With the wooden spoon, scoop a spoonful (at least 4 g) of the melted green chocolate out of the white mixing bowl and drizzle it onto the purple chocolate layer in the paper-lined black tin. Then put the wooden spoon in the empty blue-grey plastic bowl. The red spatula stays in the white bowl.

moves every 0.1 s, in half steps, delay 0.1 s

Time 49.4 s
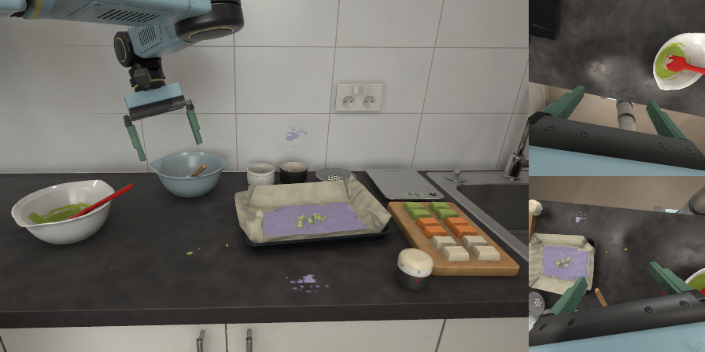C524 R449561421531591472412516456110e475491379 L324541404500600500600500503110e258471369

hold
hold
hold
hold
hold
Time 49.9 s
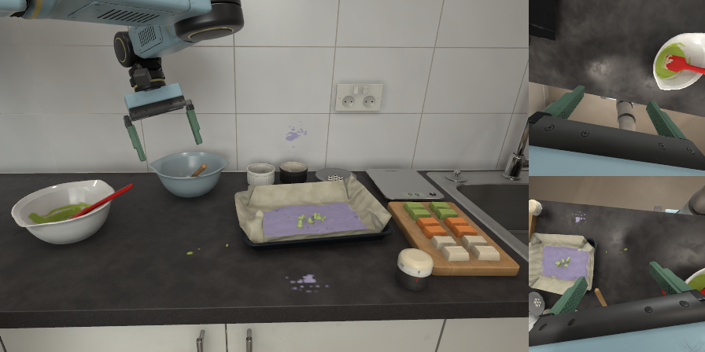C524 R449561421531591472412516456110e475491379 L324541404500600500600500503110e258471369

hold
hold
hold
hold
hold
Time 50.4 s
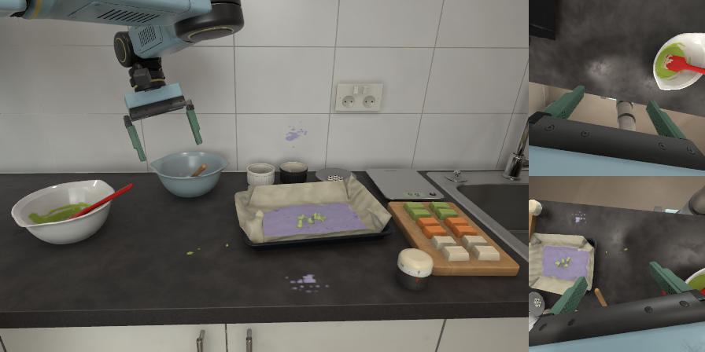C524 R449561421531591472412516456110e475491379 L324541404500600500600500503110e258471369

done
